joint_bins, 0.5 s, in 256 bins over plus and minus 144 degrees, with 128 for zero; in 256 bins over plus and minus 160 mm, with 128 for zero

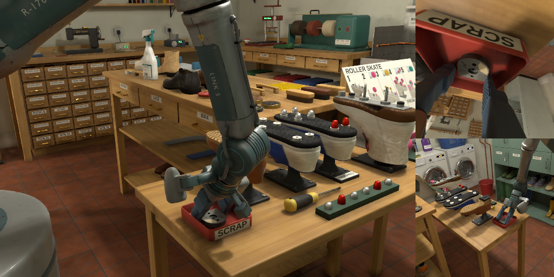R joints 35 50 114 60 44 -155, 478 -133 23, 23 58 -79, -91 40 3, 58. Torso joints 176. Camera -144 -575 447, 79 53 -31, 55 -84 -3

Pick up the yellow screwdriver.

129 121 131 130 126 153 164 128
